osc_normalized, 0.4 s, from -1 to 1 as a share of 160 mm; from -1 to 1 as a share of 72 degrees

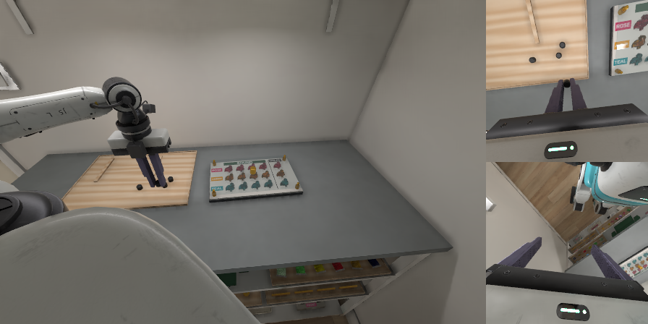R 292 -231 383, 0 0 -100, 0 100 0, 128. L 242 511 96, 0 0 -100, 76 -65 0, 17. Base. Head 43 39. Camera 133 58 487, 57 53 -63, 68 -73 0

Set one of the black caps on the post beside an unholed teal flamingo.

[0.000, 0.000, 0.000, 0.000, 0.000, 0.000, -1.00, 0.473, -0.439, -0.026, -0.002, 0.000, 0.006, 1.00, 0.000, 0.000, 0.000, 0.000, 0.000]
